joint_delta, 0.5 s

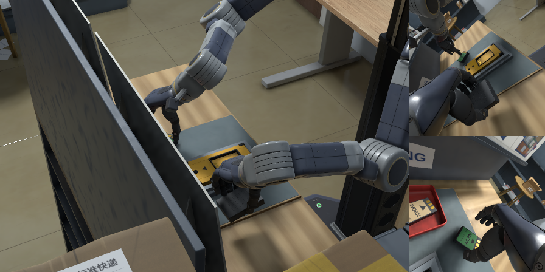R joints 5 55 -62 70 10 -106 98, 572 -90 75, 1 1 -100, 58 -81 0, 72, tips 15 3 125, 21 91 126, 4 90 126, -12 91 121, -28 92 108. L joints 28 46 -25 70 59 -109 -79, 514 206 100, -1 0 -100, 1 100 0, 51, tips 15 -14 124, 21 -80 125, 4 -80 126, -13 -76 122, -28 -75 109. Torso joints 641. Base. Camera 977 917 1020, -35 -66 -66, -89 45 1

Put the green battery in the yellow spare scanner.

R490482504479487495534501t500500500i500500500m500500500r500500500l500500500 L500500500500500500500485t502460488i499523495m500515497r500503500l500500500 B500500500
